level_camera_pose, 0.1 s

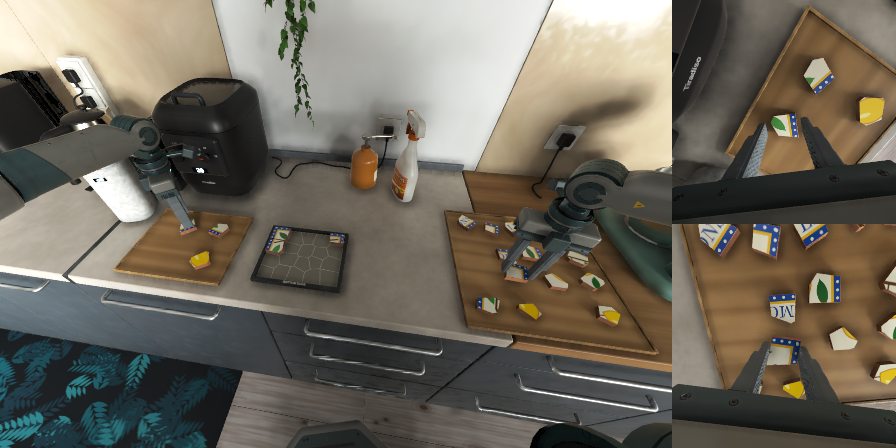R 444 535 359, 0 100 0, 92 0 -39, 46. L -439 534 541, 0 100 0, 52 0 -85, 55. Base. Head -6 46. Camera 585, 0 72 69, 100 0 0
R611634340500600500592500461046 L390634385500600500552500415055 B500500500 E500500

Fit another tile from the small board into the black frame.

R597629340500600500584500447036 E501500
